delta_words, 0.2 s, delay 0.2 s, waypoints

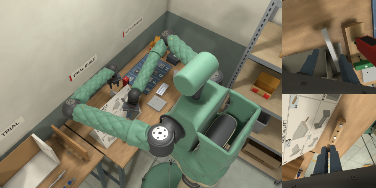R -34 1567 938, -18 96 -22, 98 19 1, 6. L -154 1564 1212, 3 100 3, 91 -4 40, 45. Base. Camera 2596, 3 81 59, 100 -4 0

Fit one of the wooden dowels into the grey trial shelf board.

R near 1 tipaway 0 close 6 L right 4 down 16 near 2 tipnear 2 ccw 18 tipleft 1 B500500499
